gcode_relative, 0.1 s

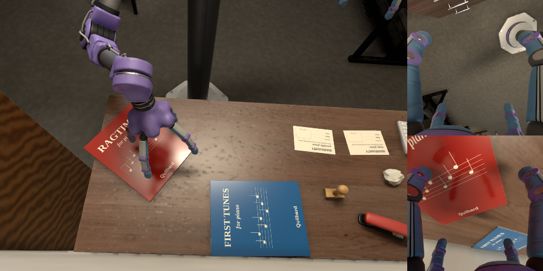R 595 -439 81, 27 7 -96, 64 73 24, 195, tips 0 -109 179, 110 0 179, 0 110 179, -110 0 179. L 444 406 279, 0 -1 -100, 0 -100 1, 195, tips 0 110 179, 110 0 179, 0 -110 179, -110 0 179. Camera 914 -495 809, -36 24 -90, 43 90 6

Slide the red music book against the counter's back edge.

T1 G91 G1 X-17.4 Y-10.0 Z-3.9 A-0.4 B1.1 C-3.8 S195.4
